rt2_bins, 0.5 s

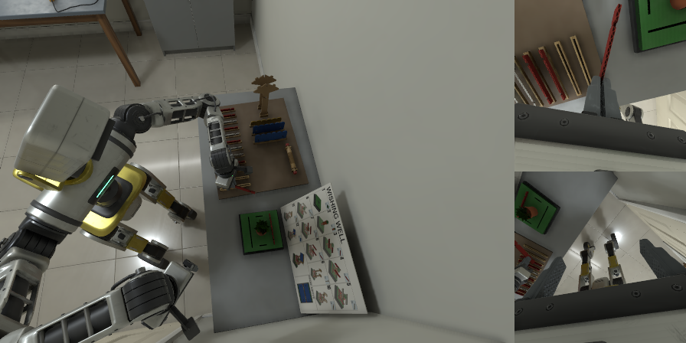R 450 -143 449, 0 0 -100, -10 -100 0, 110. L 379 247 142, 16 2 -99, 11 -99 0, 3. Base. Camera 584 -62 1123, -13 38 -92, 91 42 4

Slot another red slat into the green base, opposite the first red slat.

0 128 128 128 128 128 128 0 161 103 141 127 127 55 255 128 128 128
